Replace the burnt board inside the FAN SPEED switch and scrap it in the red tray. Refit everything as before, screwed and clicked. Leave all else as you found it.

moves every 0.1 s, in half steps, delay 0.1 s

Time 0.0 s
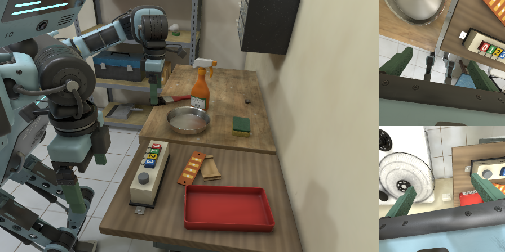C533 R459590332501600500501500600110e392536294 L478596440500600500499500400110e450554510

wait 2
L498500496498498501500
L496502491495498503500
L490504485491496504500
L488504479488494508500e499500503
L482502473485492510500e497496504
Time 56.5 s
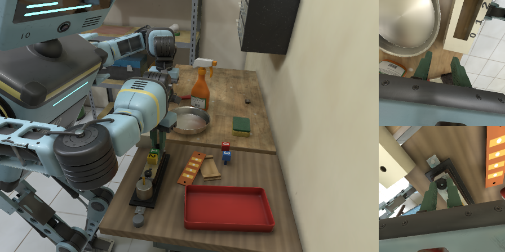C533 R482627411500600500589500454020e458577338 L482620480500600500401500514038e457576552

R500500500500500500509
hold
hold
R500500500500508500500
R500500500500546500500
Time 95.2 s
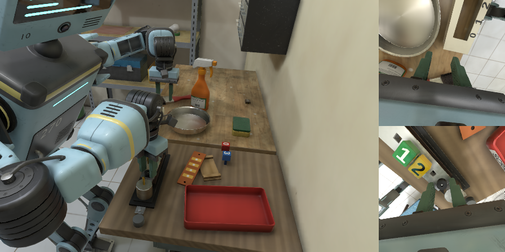C533 R478627380500600500581500441029e443578311 L482620480500600500401500514038e457576552

R500500500500568500500e496490497
R500500500500598500500
R500500500500608500500
R500502500500608500500e499494498
R500498500499608498500
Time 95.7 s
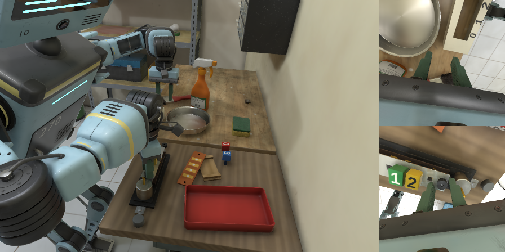C533 R478627380500600500519500402029e443576311 L482620480500600500401500514038e457576552

R498500501497608499500
R500498500500608500500e502494504
R500500500500608500500
R500500500500610500500e497486499
R500500500500608500500
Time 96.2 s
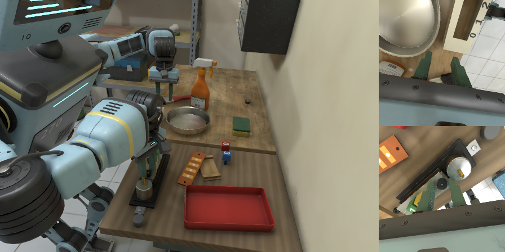C533 R478627380500600500426500433029e443574311 L482620480500600500401500514038e457576552

R502500499500608500500
R500502500498608501500
R500500500497608499500e501490502
R500500500499608498500
R500498500500608500500e499486498
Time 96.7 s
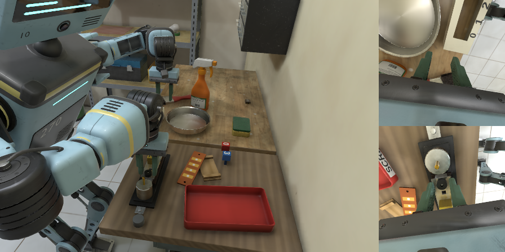C533 R478627380500600499404500529029e443572311 L482620480500600500401500514038e457576552

R500498500500608500500
R500500500500610500500
R500500500500608500500e498490501
R500500500500608500500
R500500500500608500500
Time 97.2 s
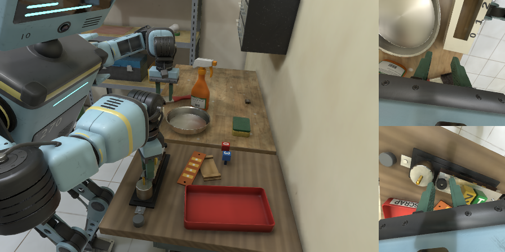C533 R478627380500600500475500597029e442569311 L482620480500600500401500514038e457576552

R500502500500608500500e497490499
R500500500500608500500
R498500501498608501500
R500500500498608501500e499486503
R500500500499608498500
